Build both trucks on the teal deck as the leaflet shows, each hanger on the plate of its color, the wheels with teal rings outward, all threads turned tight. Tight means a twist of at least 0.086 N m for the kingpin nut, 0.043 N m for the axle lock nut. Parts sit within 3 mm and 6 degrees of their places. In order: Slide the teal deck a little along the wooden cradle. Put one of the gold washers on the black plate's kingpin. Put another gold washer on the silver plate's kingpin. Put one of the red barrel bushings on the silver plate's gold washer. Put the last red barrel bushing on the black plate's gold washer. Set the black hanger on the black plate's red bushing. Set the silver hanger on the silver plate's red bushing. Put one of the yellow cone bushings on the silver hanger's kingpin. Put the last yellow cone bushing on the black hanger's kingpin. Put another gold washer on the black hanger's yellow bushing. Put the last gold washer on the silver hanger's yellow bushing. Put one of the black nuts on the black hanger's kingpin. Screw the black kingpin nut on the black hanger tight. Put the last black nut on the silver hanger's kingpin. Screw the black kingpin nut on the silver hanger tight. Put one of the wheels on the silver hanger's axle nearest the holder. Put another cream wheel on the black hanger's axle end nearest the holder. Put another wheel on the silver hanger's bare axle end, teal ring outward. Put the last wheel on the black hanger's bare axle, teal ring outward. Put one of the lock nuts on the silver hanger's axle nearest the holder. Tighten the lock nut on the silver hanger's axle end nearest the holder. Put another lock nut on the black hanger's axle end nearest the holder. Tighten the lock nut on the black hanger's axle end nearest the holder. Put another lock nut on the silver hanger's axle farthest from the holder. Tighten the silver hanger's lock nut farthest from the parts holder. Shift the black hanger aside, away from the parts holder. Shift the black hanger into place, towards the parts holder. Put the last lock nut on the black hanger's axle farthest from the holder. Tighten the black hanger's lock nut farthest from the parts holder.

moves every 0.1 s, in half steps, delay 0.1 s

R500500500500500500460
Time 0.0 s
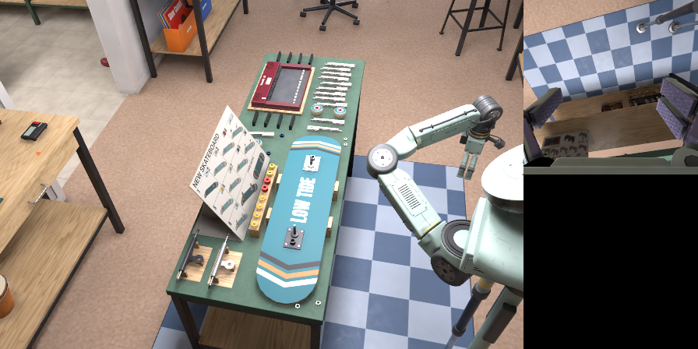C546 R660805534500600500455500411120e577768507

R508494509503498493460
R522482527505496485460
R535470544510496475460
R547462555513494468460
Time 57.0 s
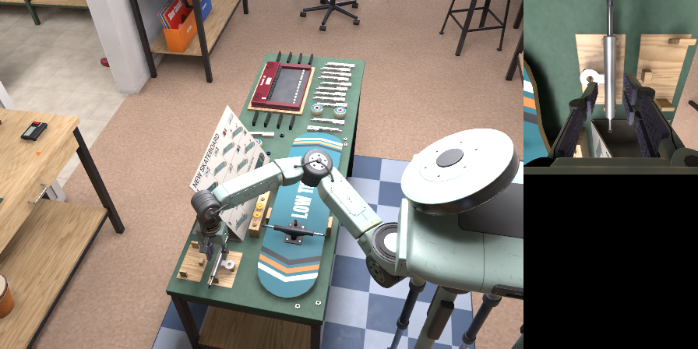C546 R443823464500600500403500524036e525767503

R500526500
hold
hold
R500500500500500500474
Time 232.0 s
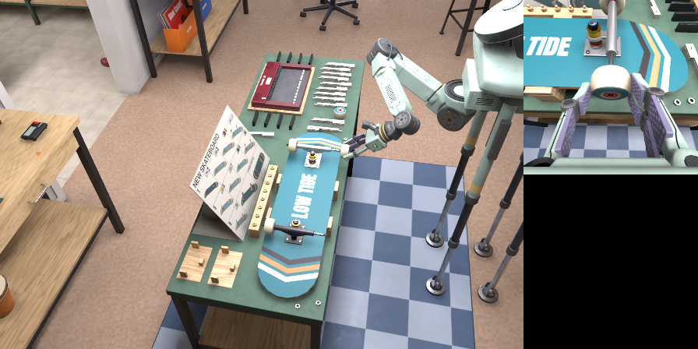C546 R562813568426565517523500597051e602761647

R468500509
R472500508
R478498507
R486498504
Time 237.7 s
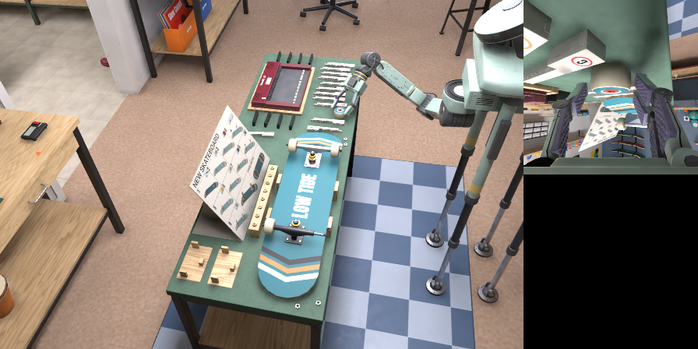C546 R567834657445562444571500429064e670849671

hold
hold
R500498500500500500466
hold
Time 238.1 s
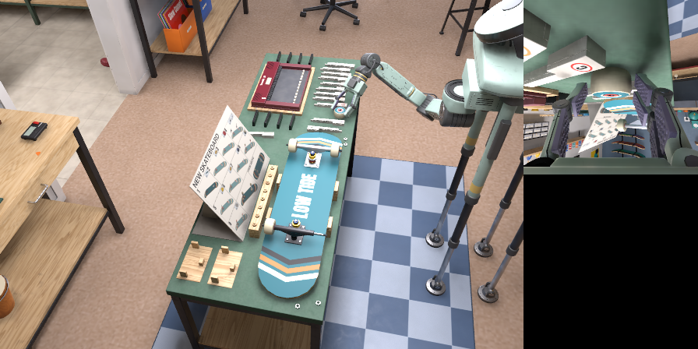C546 R567834657445562445571500429064e671850670

R500500500
hold
hold
hold
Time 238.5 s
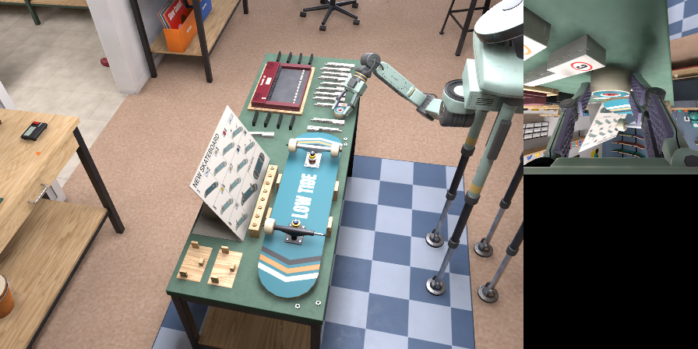C546 R567834657444562444571500429052e671850670

hold
hold
R500480500
R501456497503498501500
R504438491504498502500
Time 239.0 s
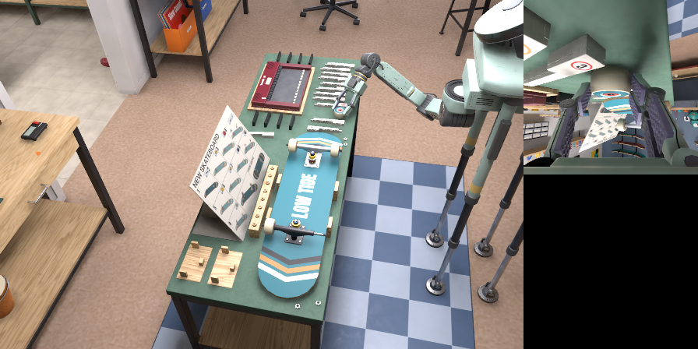C546 R567833657445562444571500429052e671849671

R508432479505496504500e487468520
R512436452514492510500
R520440423523486514500
R525444408527482516500
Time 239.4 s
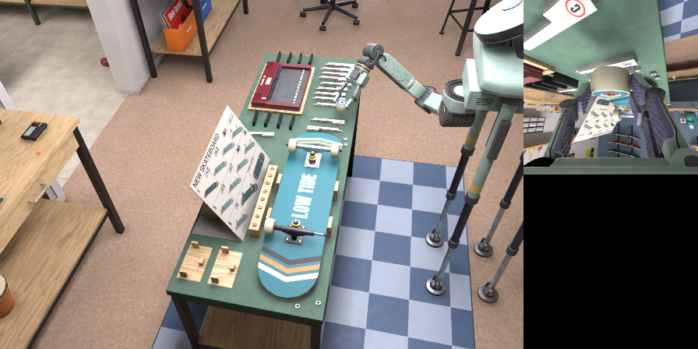C546 R568820652444563446573506432052e668842675

R527446405528480518500
R527448405528480518500
R527448400528480518500
R520458400528480518500
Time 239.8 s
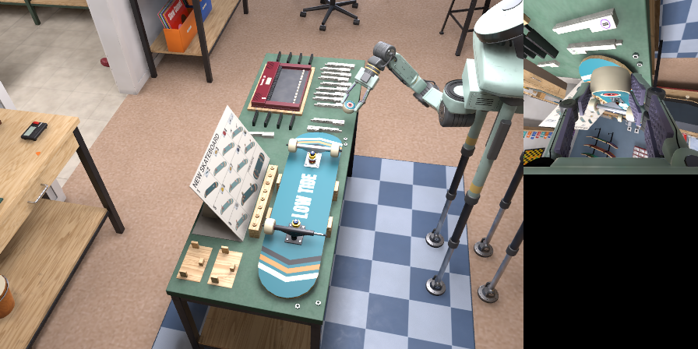C546 R574808632443567453579529445052e666835679

R511466398528480518500e449446516
R500478398528480515500e432442512
R491488392530478514500
R481500391529478512500
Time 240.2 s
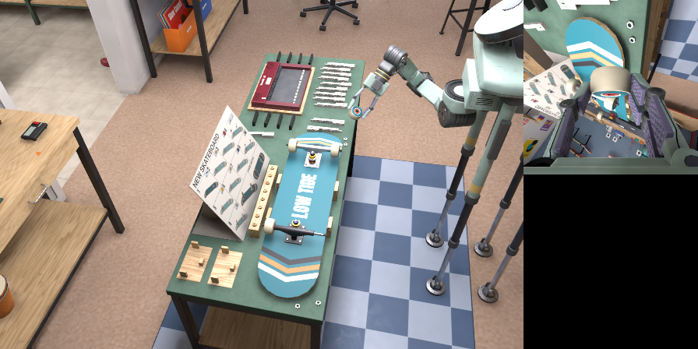C546 R576801611441570460580548465052e656823683

R475506393527480513500
R472510392527480513500
R472512392529480512500
R472512392529478512500
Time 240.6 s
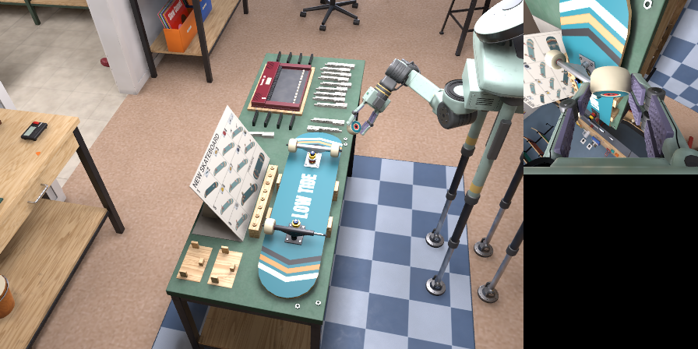C546 R572802588440572466579560489052e635806681

R472510392529478512500
R470510393530478510500
R471512391531478509500
R470512393530478507500e404438397
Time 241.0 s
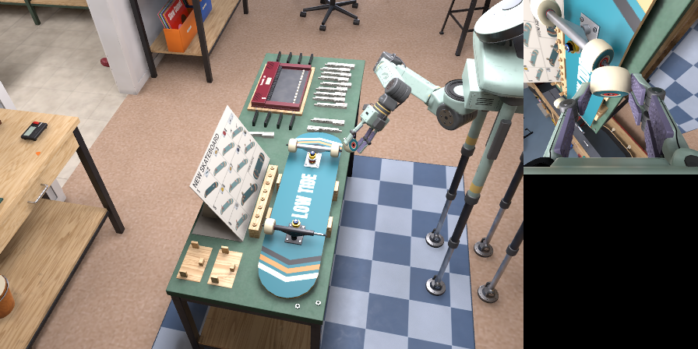C546 R566805566439574473574566515052e612788668

R469510392529476505500e415444388
R469512392528478503500
R471512391529478505500
R470510393529478505500
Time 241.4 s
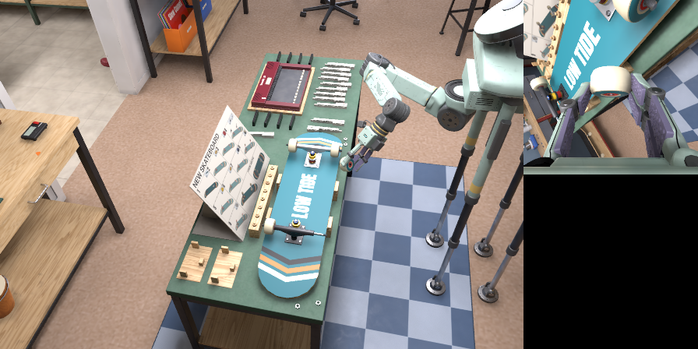C546 R560807543440578479567562540052e594775645

R470510393529476505500
R469512392531476504500
R469512392531476504500
R468512390531476504500
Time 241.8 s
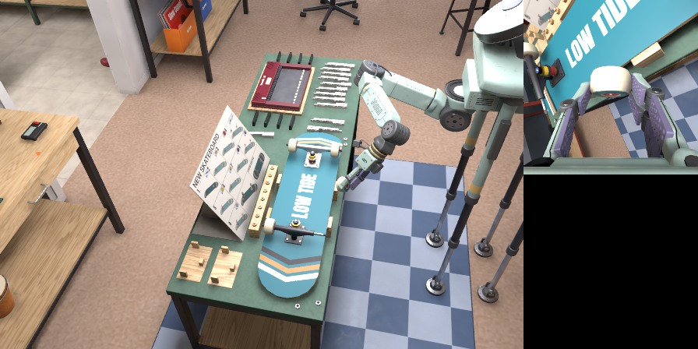C546 R555810521441579487557553563052e585767619

R469512392529478505500
R468512390529476505500
R468512393529476505500
R469512394529476505500
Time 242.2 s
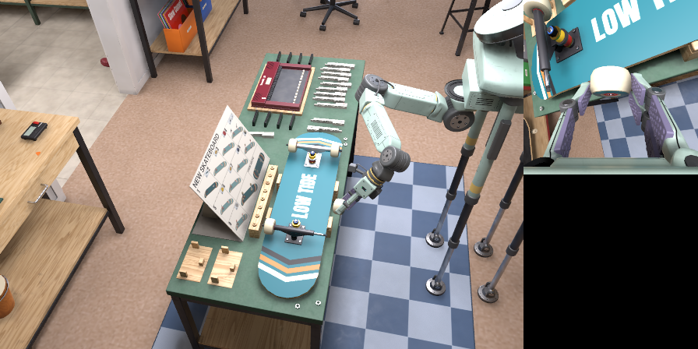C546 R549812497440580494543538582052e583765591

R470512396529478505500
R474510410525480506500
R478508431519484504500
R485506465511492502500
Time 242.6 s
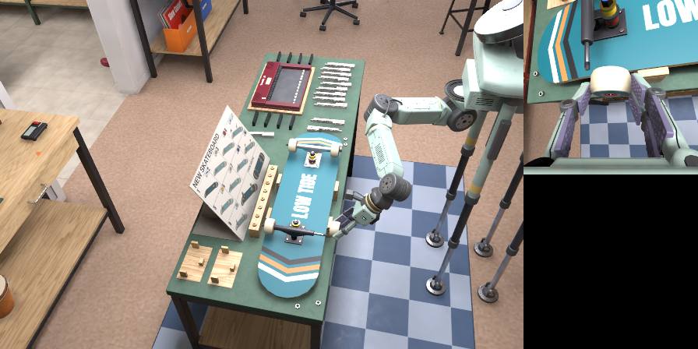C546 R543814476438579501528521594052e588768565

hold
hold
hold
R498502501500500500500
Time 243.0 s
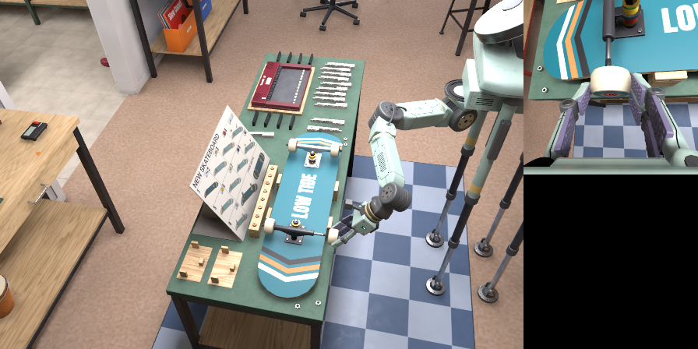C546 R541815471437578503524516596052e590769559

hold
R502496499
R508490495499500503500
R506488494
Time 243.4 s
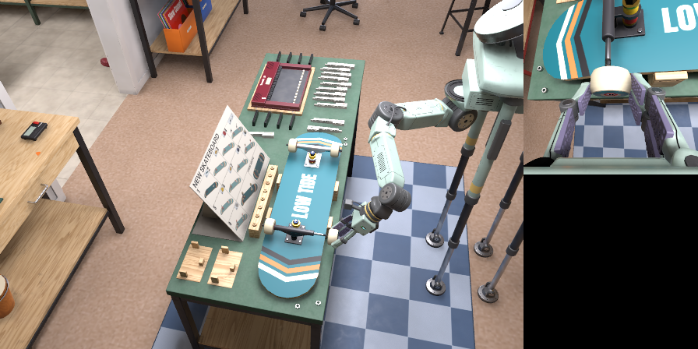C546 R541815471437578503524516596052e590769559

R492494498499500503500
R482498505
R482500505
R488498503
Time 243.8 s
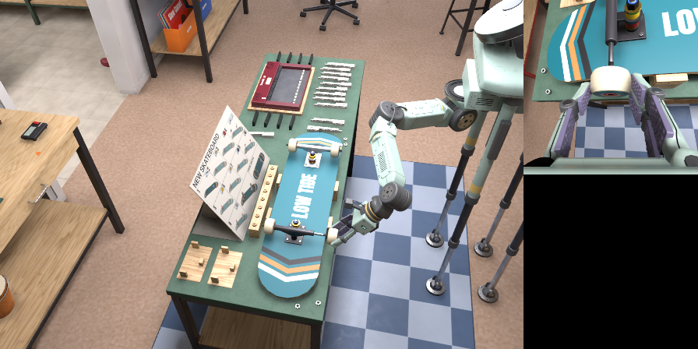C546 R540813471436577502524517595052e590768559

R494500502
hold
hold
hold
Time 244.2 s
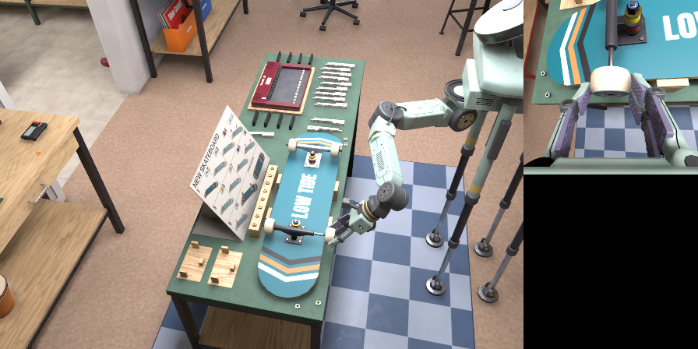C546 R539813471436577502524517595052e590769559

R488500503
R475500506
R468500509
R469500508
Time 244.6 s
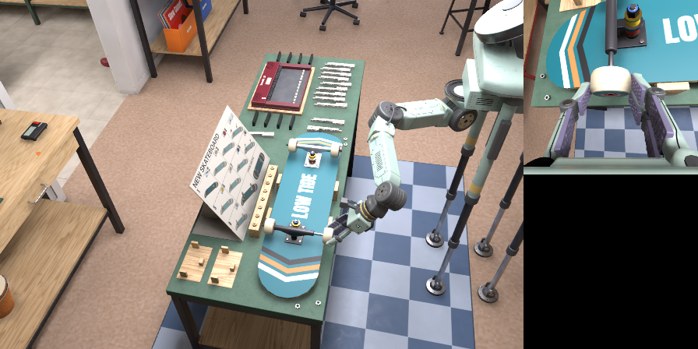C546 R536813472436577502524517595052e590769560

R469500508
R475500506
R484500505
hold
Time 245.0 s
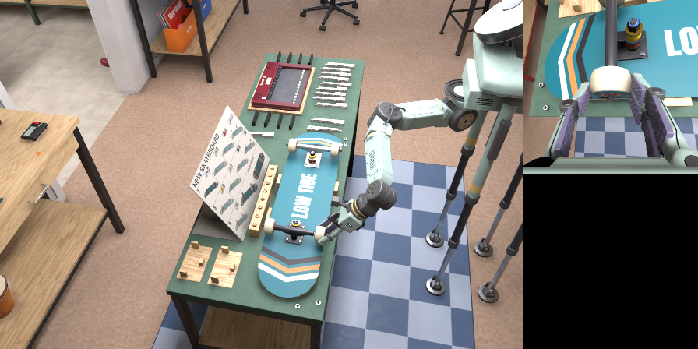C546 R530813473436577502524517595052e589770560

hold
R498500501500500500512
hold
hold
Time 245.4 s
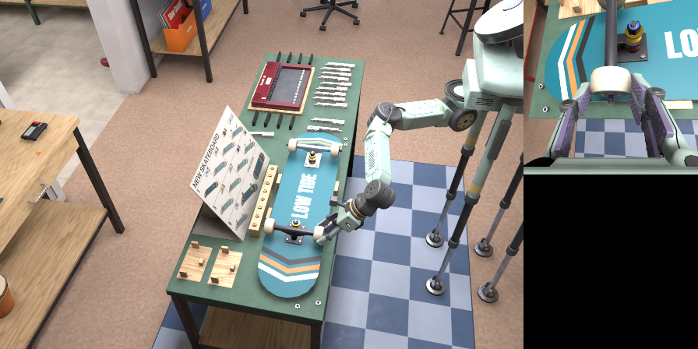C546 R530813474436577502524517596052e589770560

hold
hold
hold
hold
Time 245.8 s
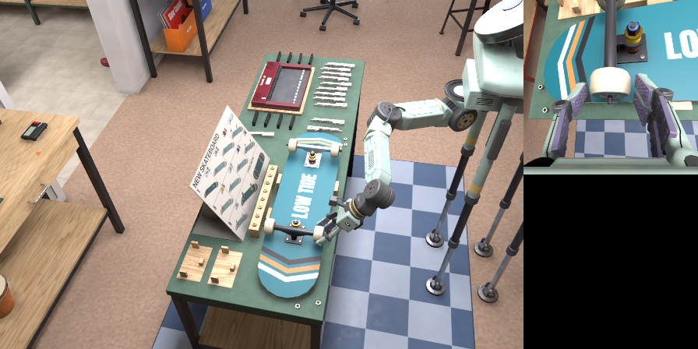C546 R530813474436577502524517595064e589770560

hold
hold
hold
hold
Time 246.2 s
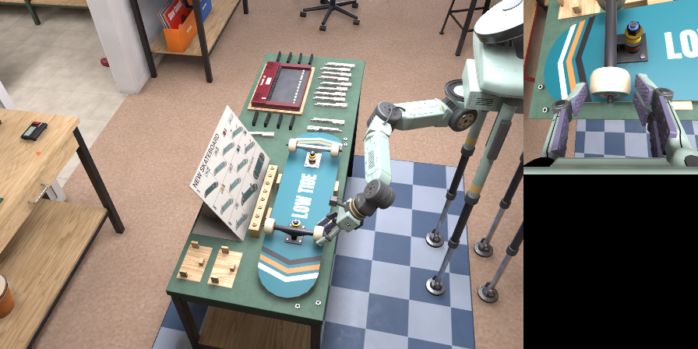C546 R530813474436577502524517595064e589770560

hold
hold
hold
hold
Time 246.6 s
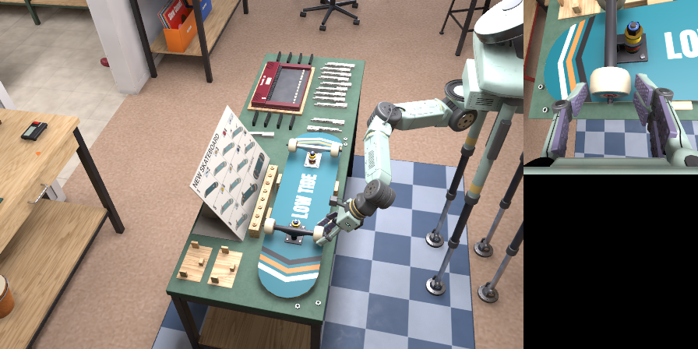C546 R530813474436577502524517595064e589770560

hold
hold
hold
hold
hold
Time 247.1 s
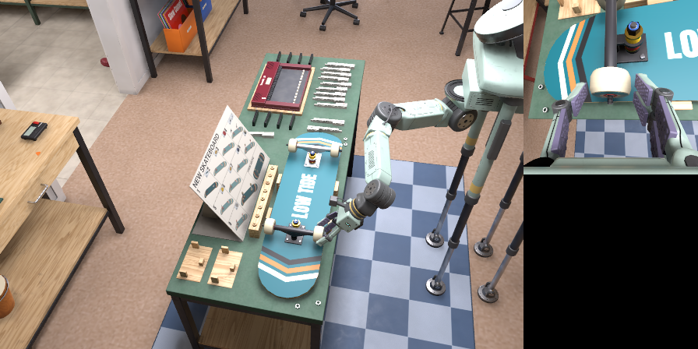C546 R530813474436577502524517595064e589770560

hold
R515484498
R530468502
R545458519501498497500
R551464543503496493460
R554480570504494488460
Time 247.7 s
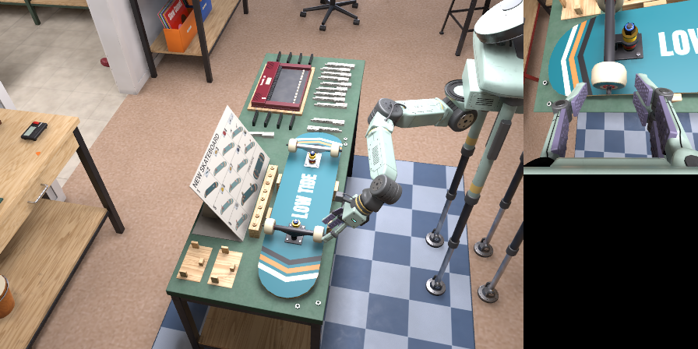C546 R535808475436577502524517596064e589766563

R554496589505494485460e474492594
R551500600505492482460e472510601
R553502602505492482465e478510599
R553502602505492482500
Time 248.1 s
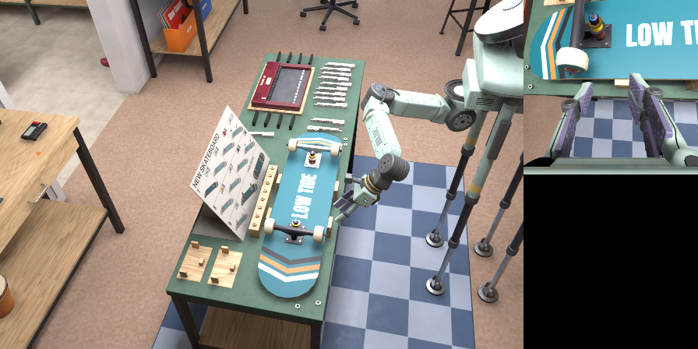C546 R547805492443582501520513597045e585764581

R555502602505492482500
R554502603505492482500
R551502600505492482500
R551504603507492481500
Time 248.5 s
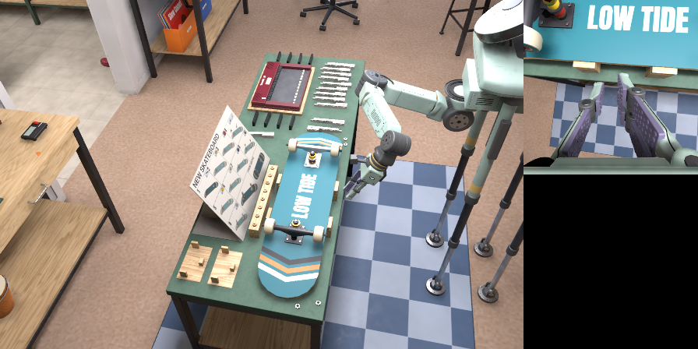C546 R558805513453588500514508599018e584763602

R546508603507492481500e519502597
R537514607504492481500
R529518609504492481500
R517526612504490481500
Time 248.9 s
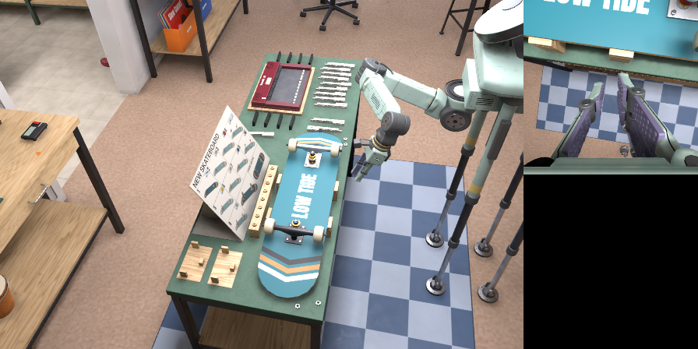C546 R567806533463593500509504600018e587764623

R507530612503490482500
R501534610503490482500e545538602
R500534609503490482500e561516596
R500534609503490482500e569506591
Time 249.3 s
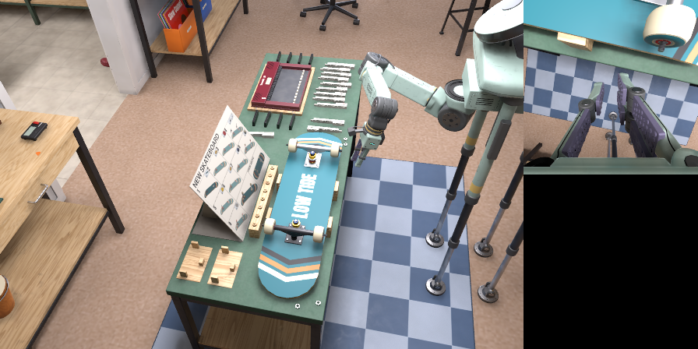C546 R569812556475597499502501600018e595772645

R499532610502492485500
R500532609502492485500
R501534606502490485500e567524564
R499534610504490483500e573508560
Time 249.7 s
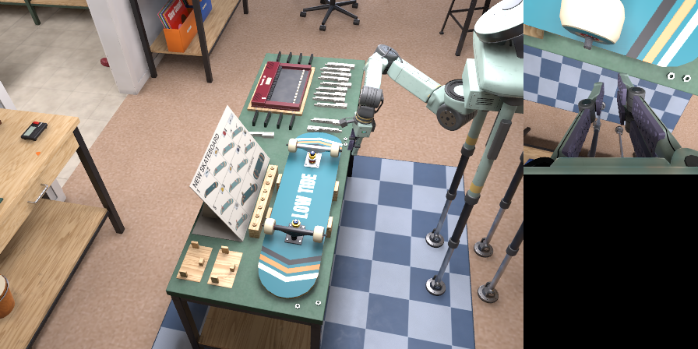C546 R569819579486599499495500600018e609777662

R499532607502490485500e567514550
R500526590501492487500
R500522571502494489500
R499512539
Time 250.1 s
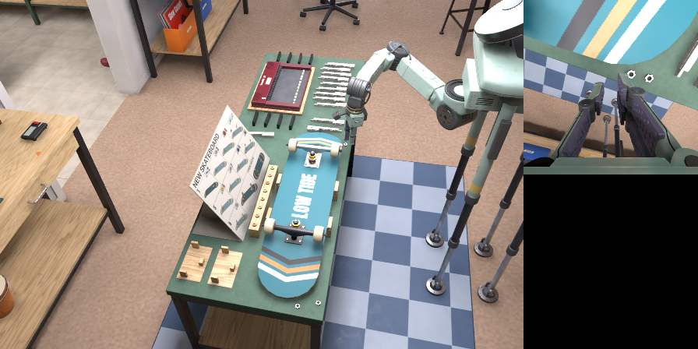C546 R569826600497600499488501599018e623781673

hold
hold
hold
R495520508502496499500
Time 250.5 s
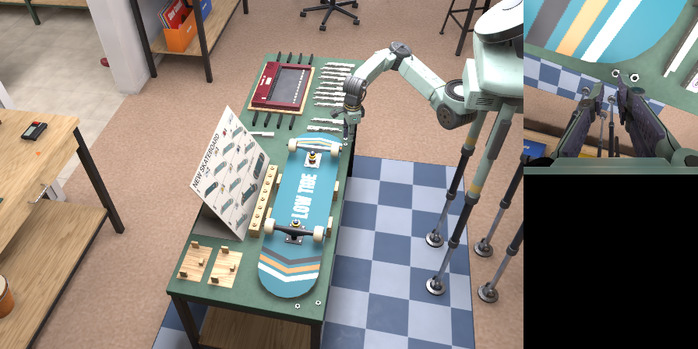C546 R569827605499600500487500599018e625782675

R491540513502494499500
R492550510
R498544504
R500526500
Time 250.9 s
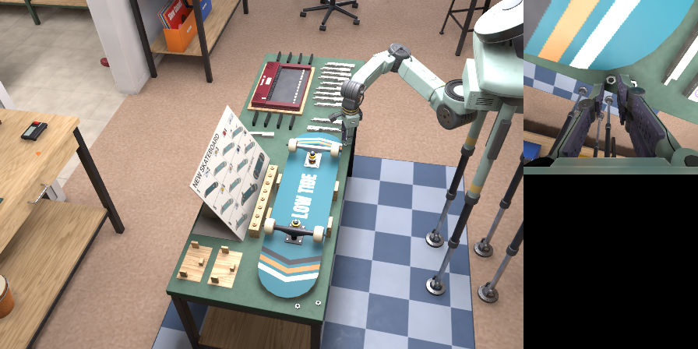C546 R568834607500600501484499599018e625785676

hold
R500500500
R500500500500498500482
hold
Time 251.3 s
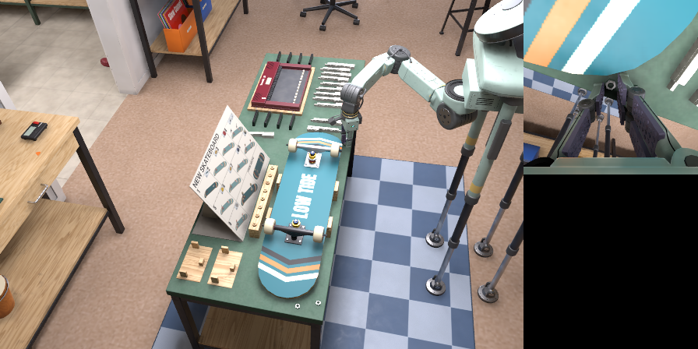C546 R568837607500600501484499599018e625787676

hold
hold
hold
hold
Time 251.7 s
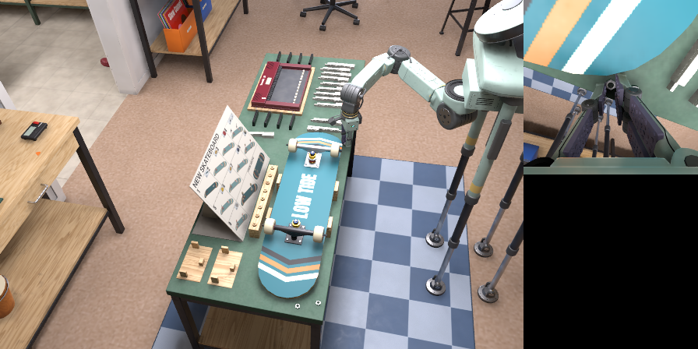C546 R568837607500600501484499599012e625787676

hold
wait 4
R500482500
R500462500
R501444502500504500500
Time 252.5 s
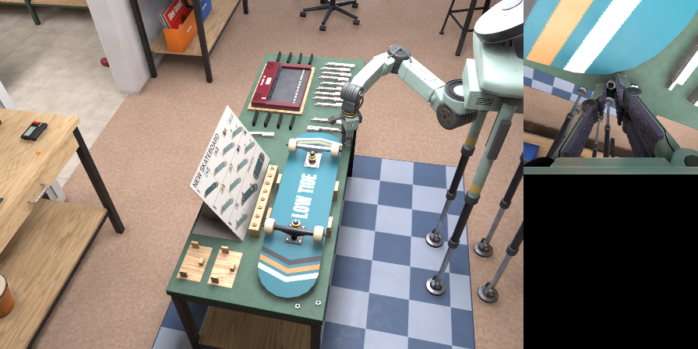C546 R568835607500600501484499599012e625786676

R503438501500506500500e512436493
R506430501501514502500e518424491
R508424502504524502500
R511422502504530502500
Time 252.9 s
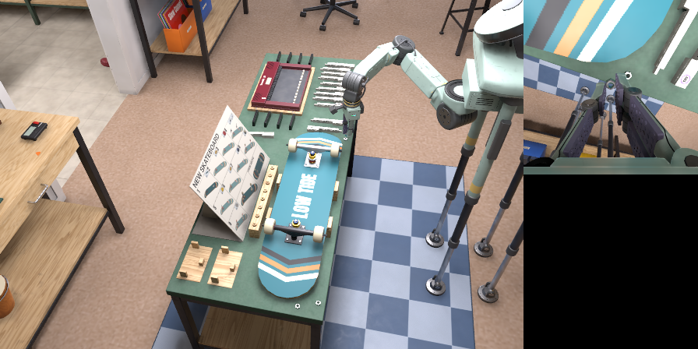C546 R569821607499600501491499600012e627775674

R514424503506534501500
R514424503507534503500
R514430503507532503500e506464487
R511440502504528502500e502476489
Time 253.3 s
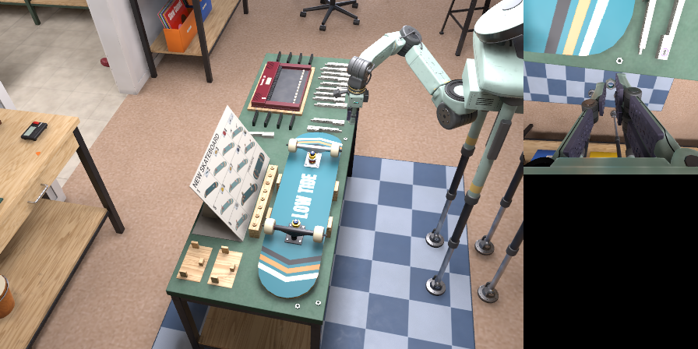C546 R571805608498600506515495599012e630763672

R507456503503522501500
R503474501
hold
R500500500500500500500
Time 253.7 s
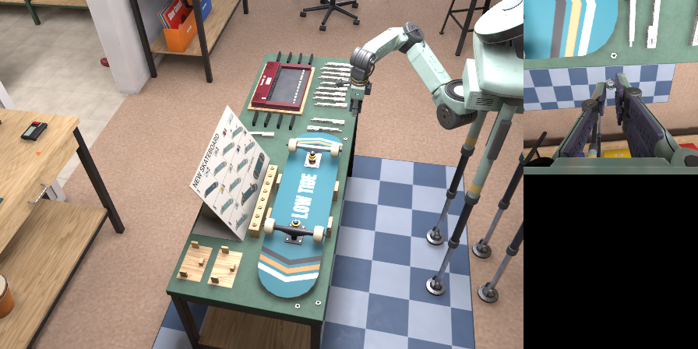C546 R573797608498600508527493596012e631758670

hold
hold
B503503500
B509508500
B516514500
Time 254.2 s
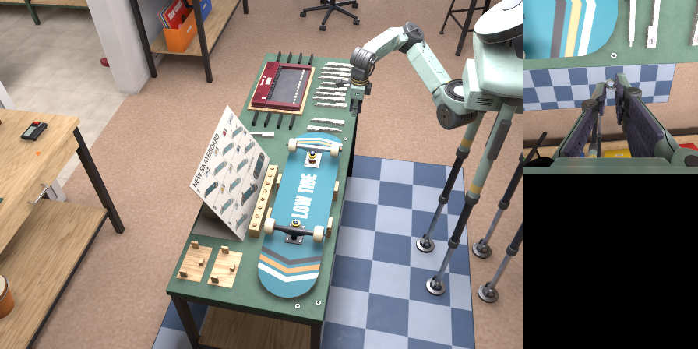C546 R573797608498600508527493596012e631758670

B522519500
B527524500
B533529500
B537534500
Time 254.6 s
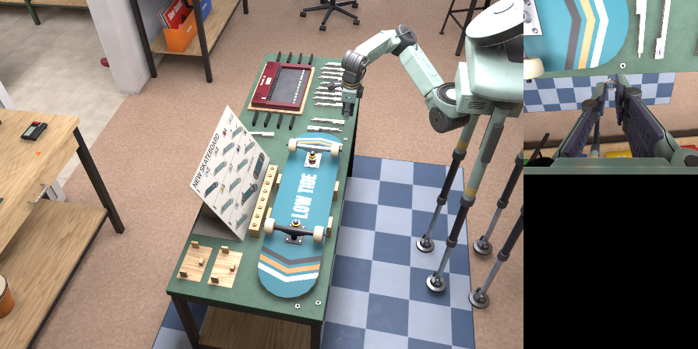C546 R563797603498600508527493596012e621758665

B541537500
B544540500
B547542500
B549544500
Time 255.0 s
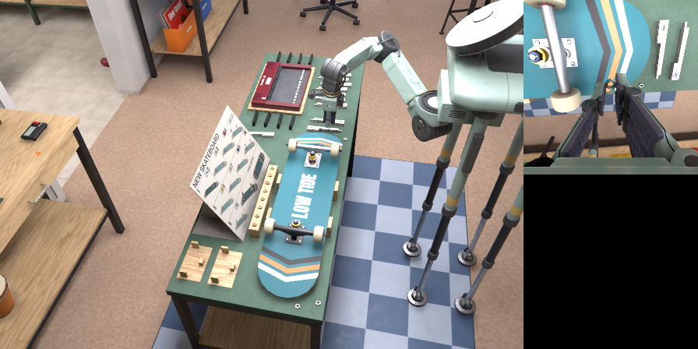C546 R543797592498600508527493596012e601758654

B550544500
B550544500
B549544500
B547542500
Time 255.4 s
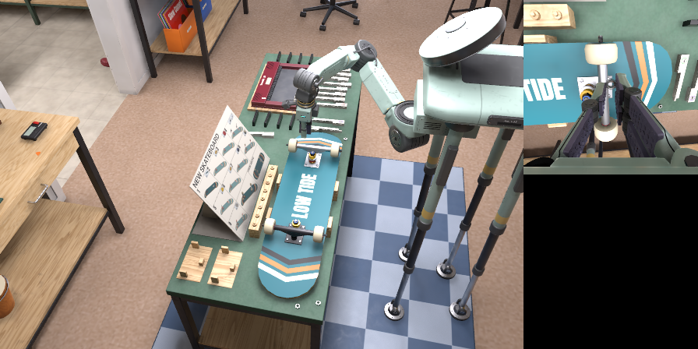C546 R519798579498600508527493596012e577758641

B545540500
B541536500
B536532500
B531528500
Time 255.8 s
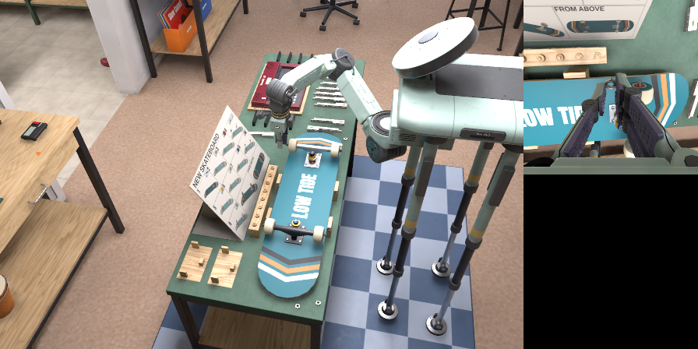C546 R496798567498600508527493596012e555758629

B526524500
B521519500
B514512500
B507506500
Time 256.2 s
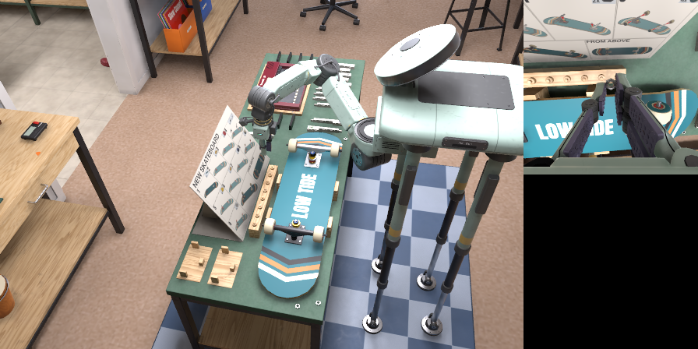C546 R483798560498600508527493596012e542758622

hold
hold
hold
hold
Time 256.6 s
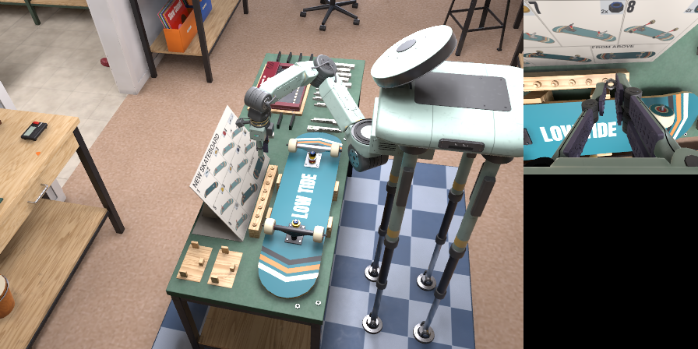C546 R481797559498600508527493596012e540758621

hold
R500500500499530503500
R500500500499562506500
R500500500499576506500e515476493
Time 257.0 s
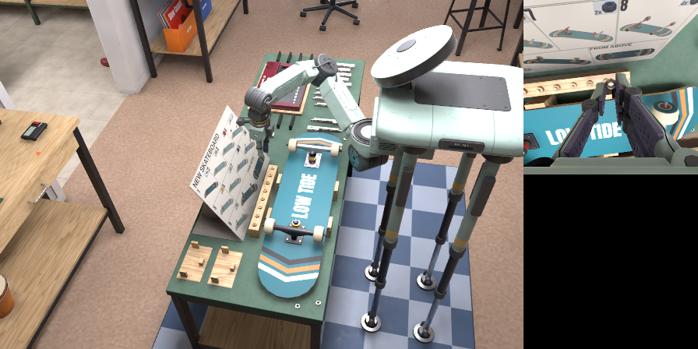C546 R481798559498600508540494591012e540757620

R500500500497578507500e504496500
R500500500497576507500e498504501
R503502501499574506500e497506502
R512518500504552507500
